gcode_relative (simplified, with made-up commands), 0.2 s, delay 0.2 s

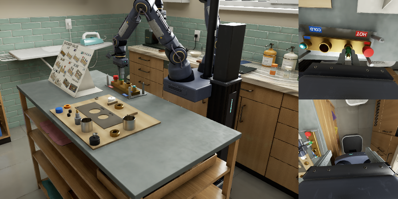R 371 70 346, 0 0 -100, 0 -100 0, 110. L 340 403 81, 0 0 -100, 100 -6 0, 17. Base. Camera -947 1272 563, 70 -60 -38, -65 -76 1

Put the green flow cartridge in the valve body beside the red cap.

T2 G91 G1 X0.2 Y0.2 Z0.9 A-0.1 B0.1 C0.0 S31.7
